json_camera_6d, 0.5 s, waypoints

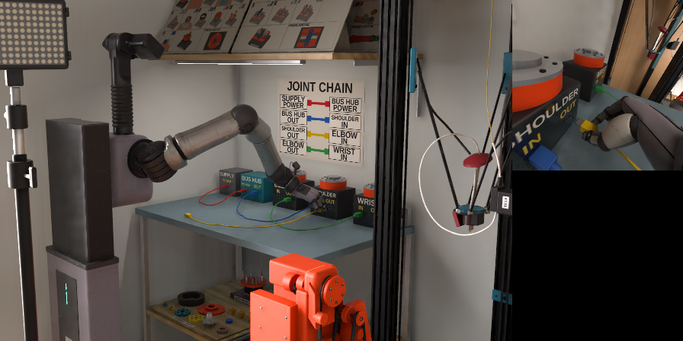R 219 128 2167, 46 72 52, 68 9 -72, 4, tips 14 28 105, 13 51 106, 6 37 53, -8 36 47. Base. Camera 1401, 0 -99 -17
{"arm": {"position": [0.219, 0.128, 2.167], "rotation": [0.569, -0.686, 0.453, 0.684, 0.089, -0.724], "gripper": 0.004, "thumb": [0.014, 0.028, 0.105], "index": [0.013, 0.051, 0.106], "middle": [0.006, 0.037, 0.053], "ring": [-0.008, 0.036, 0.047]}, "base": [0.000, 0.000, 0.000]}

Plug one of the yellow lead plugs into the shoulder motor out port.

{"arm": {"position": [0.233, 0.127, 2.180], "rotation": [0.539, -0.686, 0.489, 0.709, 0.056, -0.703], "gripper": 0.000, "thumb": [0.015, 0.039, 0.102], "index": [0.015, 0.039, 0.102], "middle": [0.006, 0.037, 0.053], "ring": [-0.008, 0.036, 0.048]}, "base": [0.000, 0.000, 0.000]}
